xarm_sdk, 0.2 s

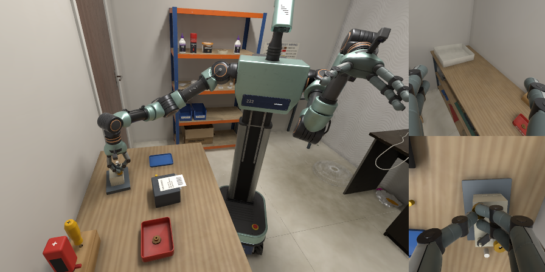R 482 -623 108, 1 0 -100, 56 -83 0, 0, tips 0 -8 144, 12 6 146, -12 6 145. L 635 117 606, 92 -24 -31, -21 -97 12, 126, tips 0 75 145, 12 -74 147, -12 -74 147. Base. Camera 1101 -140 724, -84 -14 -52, -19 98 5
right.set_servo_cartesian([481.5, -623.1, 107.7, 179.8, -0.3, 33.7])
right.set_gripper_position(0)
right.move_thumb(0.0, -7.6, 144.3)
right.move_index(11.5, 6.0, 145.8)
right.move_middle(-11.5, 6.3, 145.3)
left.set_servo_cartesian([634.9, 116.9, 606.4, 159.0, -70.8, 7.5])
left.set_gripper_position(850)
left.move_thumb(0.0, 75.1, 145.4)
left.move_index(11.5, -74.1, 146.5)
left.move_middle(-11.5, -74.1, 146.5)
base.move(0.0, 0.0, 0.0)

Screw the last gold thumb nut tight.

right.set_servo_cartesian([479.7, -624.9, 107.1, 179.9, -0.3, 63.7])
right.move_thumb(0.0, -7.7, 144.2)
right.move_index(11.5, 5.8, 145.8)
right.move_middle(-11.5, 6.2, 145.3)
left.set_servo_cartesian([635.0, 116.9, 606.4, 158.8, -70.8, 7.6])
base.move(0.0, 0.1, 0.0)
